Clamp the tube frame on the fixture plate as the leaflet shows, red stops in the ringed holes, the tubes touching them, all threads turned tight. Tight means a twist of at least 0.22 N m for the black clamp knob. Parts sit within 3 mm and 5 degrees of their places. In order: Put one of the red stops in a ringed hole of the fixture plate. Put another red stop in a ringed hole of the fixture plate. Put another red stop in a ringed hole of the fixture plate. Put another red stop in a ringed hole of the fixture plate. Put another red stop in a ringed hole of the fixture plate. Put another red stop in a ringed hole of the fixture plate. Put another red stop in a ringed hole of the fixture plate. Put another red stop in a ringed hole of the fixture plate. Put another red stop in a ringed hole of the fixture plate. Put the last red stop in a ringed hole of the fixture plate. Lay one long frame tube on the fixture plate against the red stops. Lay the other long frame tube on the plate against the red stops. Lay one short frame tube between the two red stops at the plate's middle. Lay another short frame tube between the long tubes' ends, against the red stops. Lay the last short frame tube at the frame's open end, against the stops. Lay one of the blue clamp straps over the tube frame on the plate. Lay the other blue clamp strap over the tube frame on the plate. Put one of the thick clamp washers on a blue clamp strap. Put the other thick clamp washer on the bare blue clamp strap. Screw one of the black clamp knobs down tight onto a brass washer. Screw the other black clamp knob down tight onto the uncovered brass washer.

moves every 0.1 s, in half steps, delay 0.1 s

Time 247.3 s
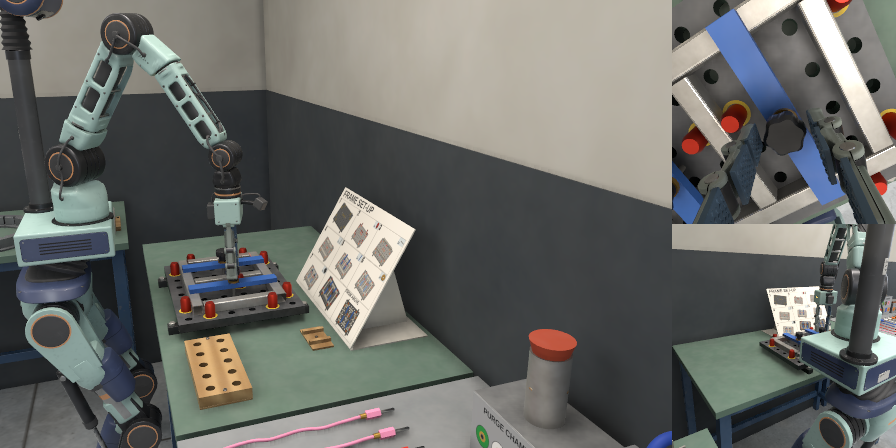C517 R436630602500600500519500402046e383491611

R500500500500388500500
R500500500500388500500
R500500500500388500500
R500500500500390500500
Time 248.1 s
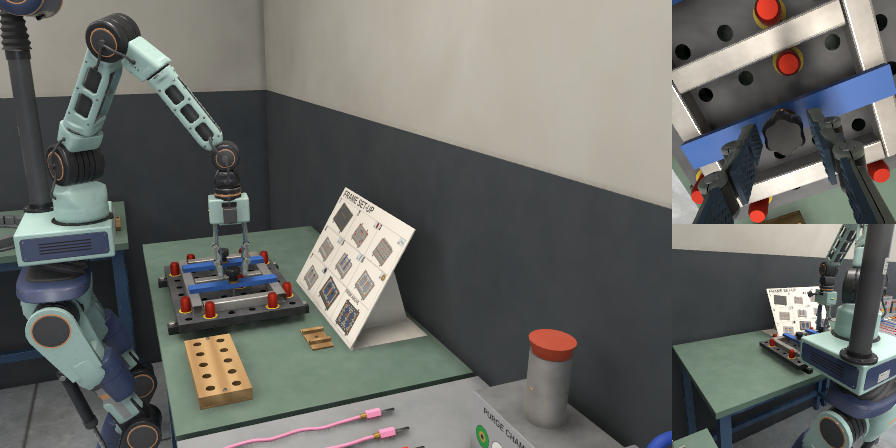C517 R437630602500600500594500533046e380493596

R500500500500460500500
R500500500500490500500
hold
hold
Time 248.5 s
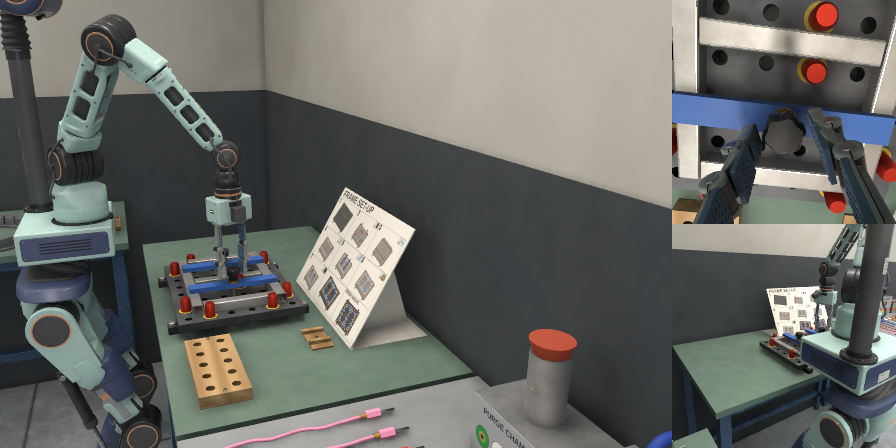C517 R437630602500600500574500567046e379494592

R500500500500500500460
R500500500500500500460
R500500500500500500460
R500500500500500500461
hold
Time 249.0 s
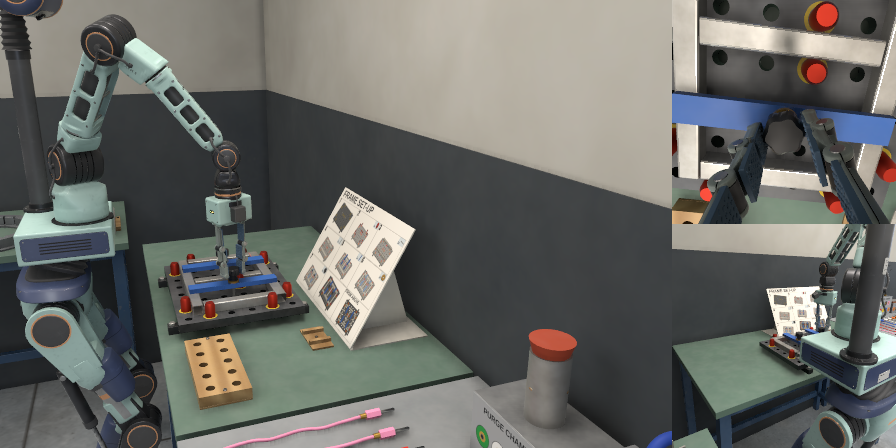C517 R437630602500600500574500567035e379494592

hold
R500500500500526500500
R500500500500572500500
R500500500500602500500
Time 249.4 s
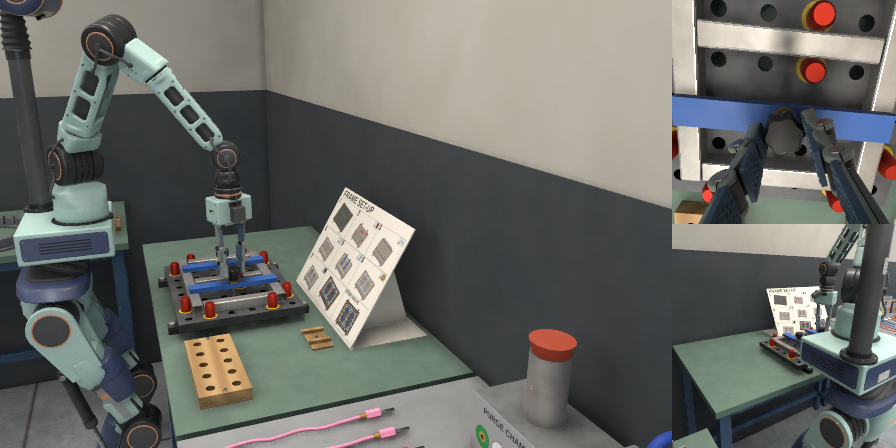C517 R437630602500600500579500561034e380494593

R500500500500612500500
R500500500500612500500
R500500500500612500500
R500500500500612500500
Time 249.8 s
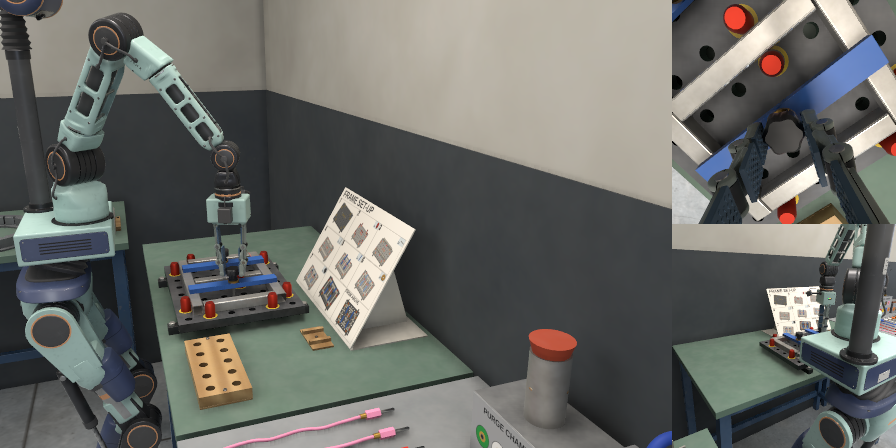C517 R436630602500600500600500495034e381492601

R500500500498612499500
R500500500500612500500e504498527
R500500500500612500500
R500500500500612500500
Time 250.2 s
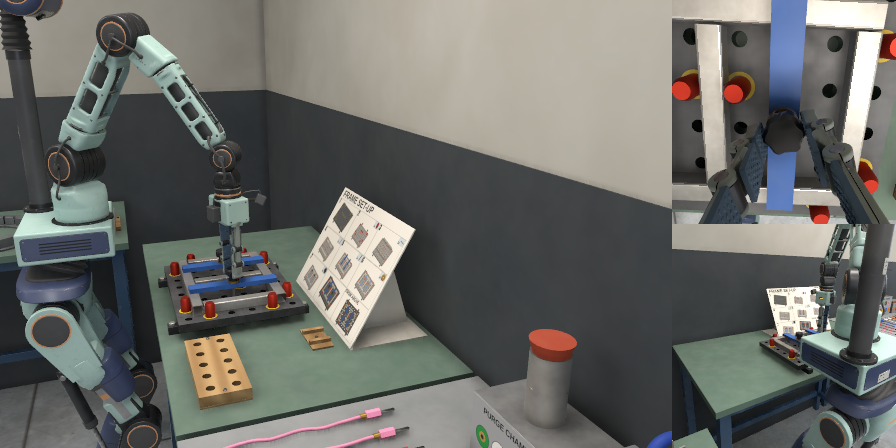C517 R436630602500600500553500415034e383491608

R502500501500610500500
R502500501500612500500
R502500501500612500500
R502500501500612500500
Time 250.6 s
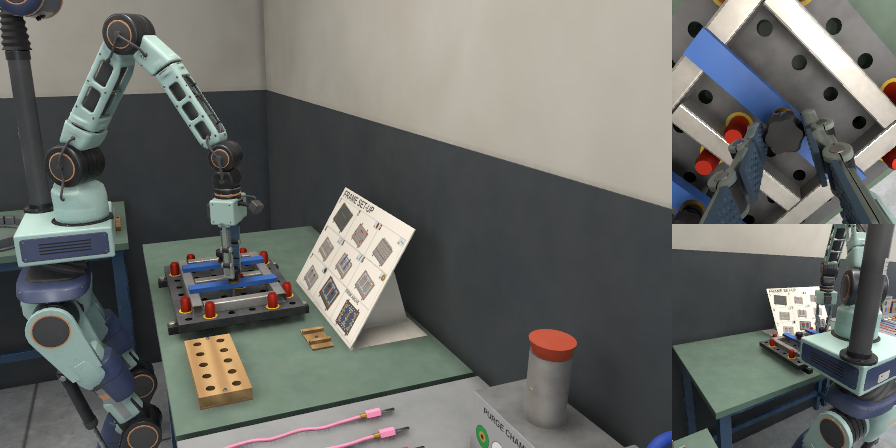C517 R436630602500600500470500405034e384491615

R502500501500610500500
R502500501500612500500
R502500501500612500500
R502500501500612500500
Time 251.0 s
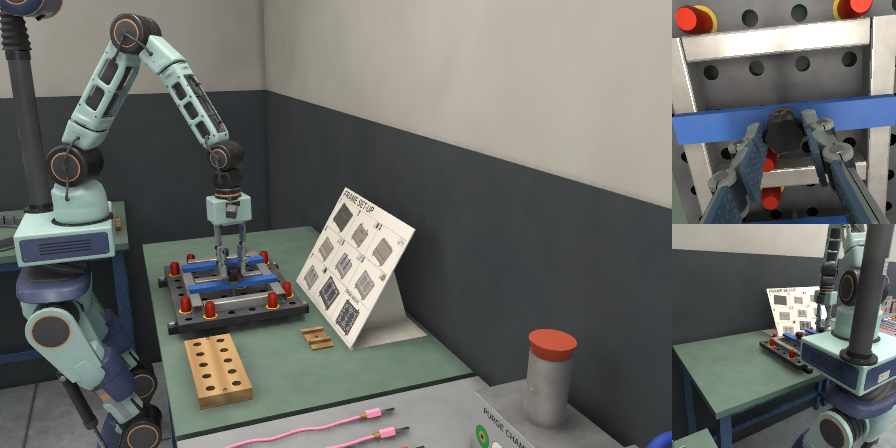C517 R436630602500600500408500460034e386492621

R502500501501612498500
R502500501498612499500
R502500501498612499500e506504528
R502500501501614498500
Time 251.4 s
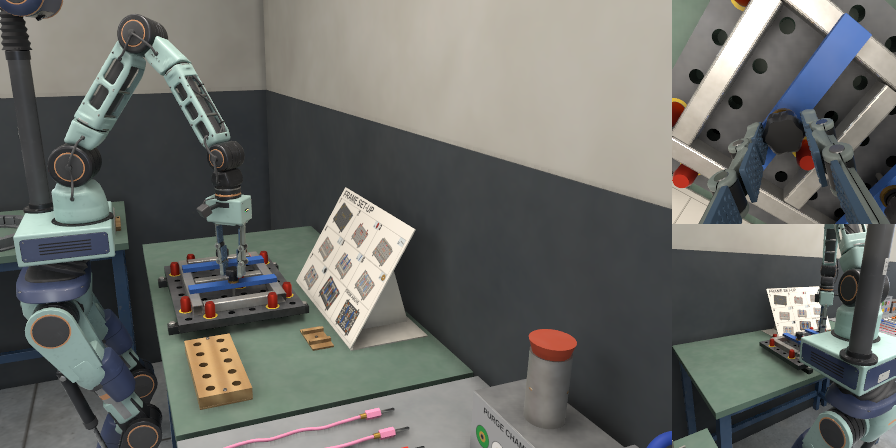C517 R436631602500600500409500542034e387493629

R500500500501616498500
R500500500500590500500
R498500499500546500500
hold
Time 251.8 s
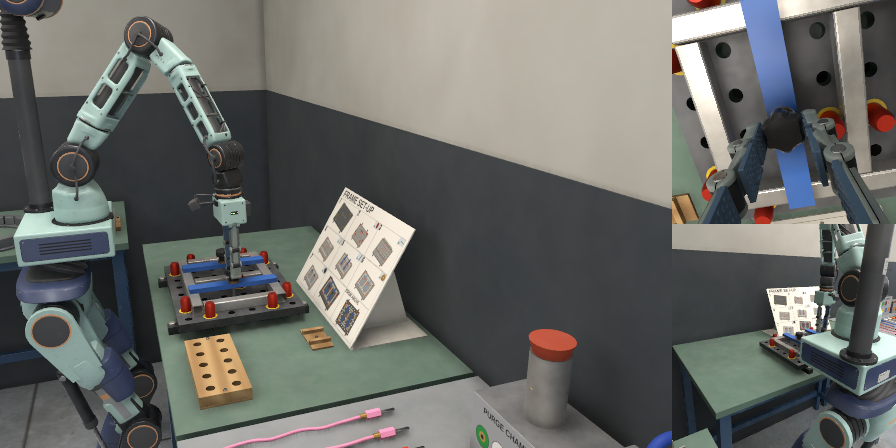C517 R437630602500600500465500594036e389494635

hold
R498500499499502502511
hold
hold
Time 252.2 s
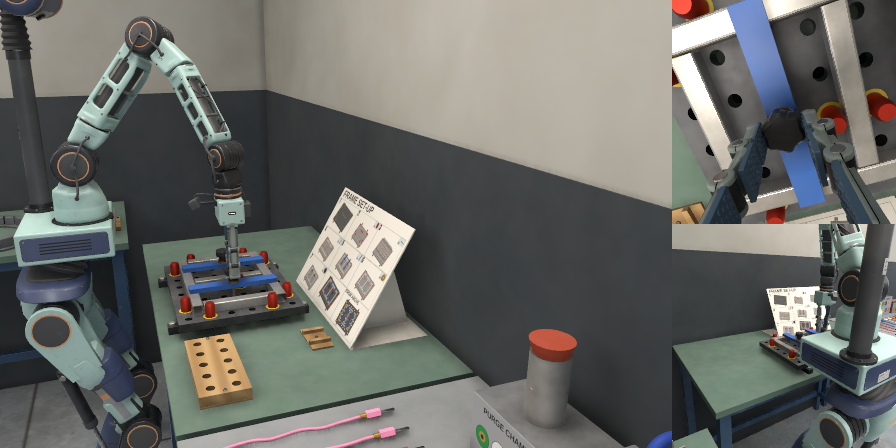C517 R436631602500600500470500596038e389494635

hold
R500498500
R500484500
R500466500
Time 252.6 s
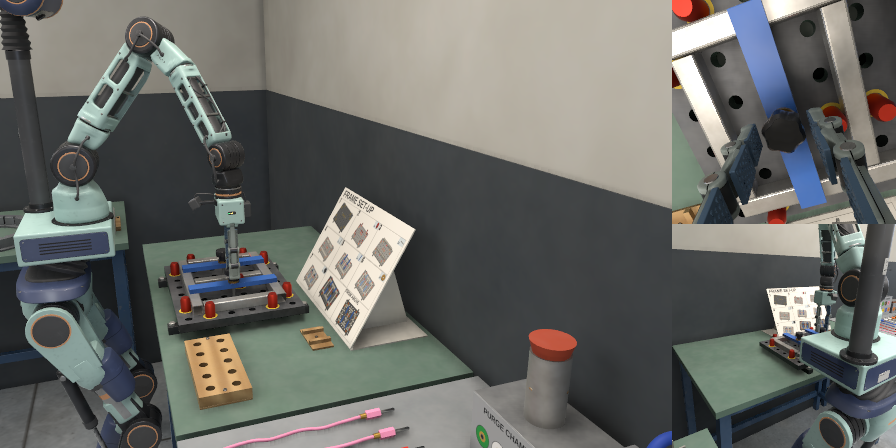C517 R436630602500600500471500596046e389494635

R499448502
R499436502
R500432500
R500436500
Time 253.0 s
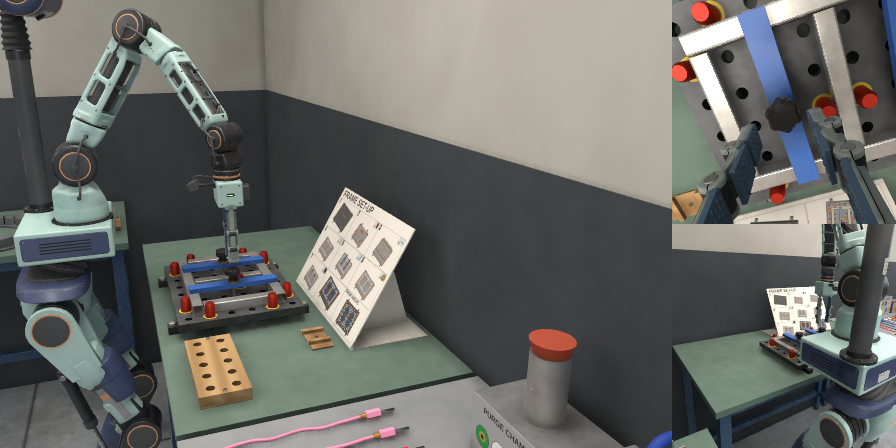C517 R436618602500600500471500596046e381490636

R500444500
R500460500
R500478500500500500500
hold
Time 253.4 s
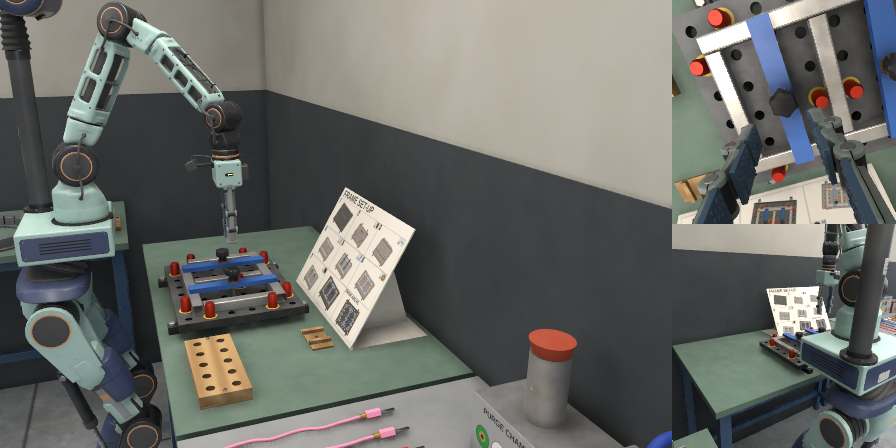C517 R436607602500600500471500596046e373486635

hold
hold
hold
hold
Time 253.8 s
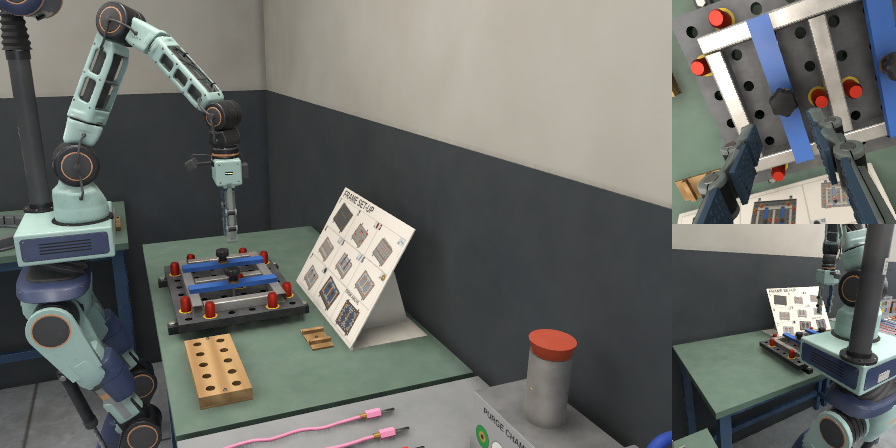C517 R436607602500600500471500596046e373485635

hold
hold
hold
hold
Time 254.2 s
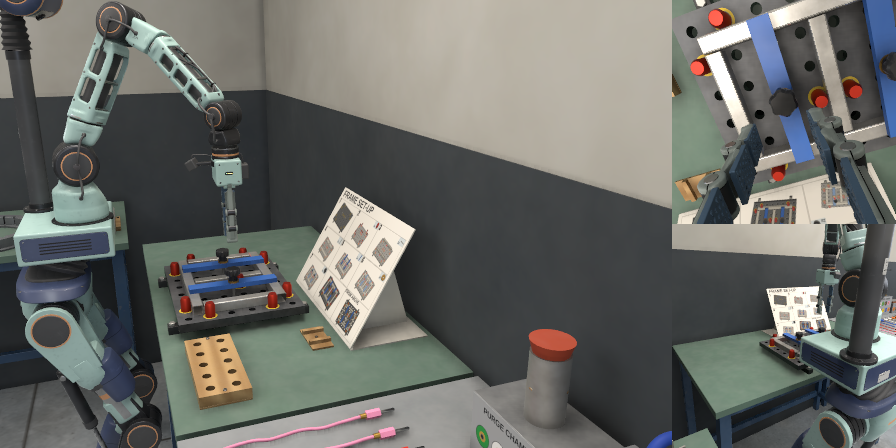C517 R436607602500600500471500596046e373485635

hold
hold
hold
hold
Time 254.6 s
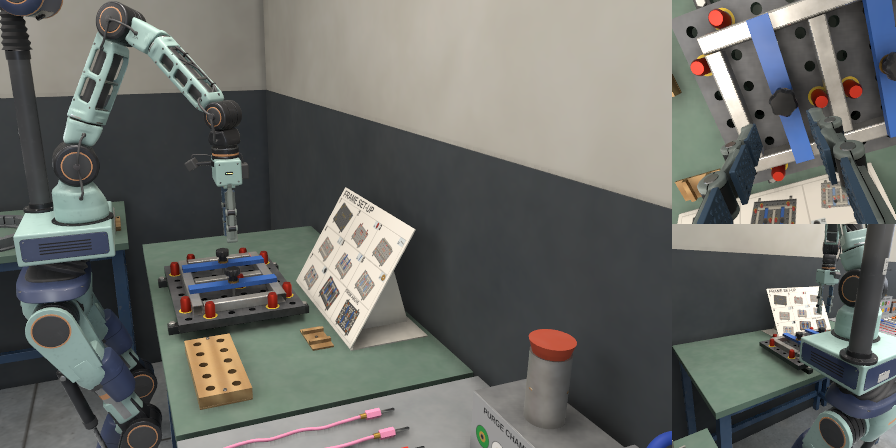C517 R436607602500600500471500596046e373485635

done
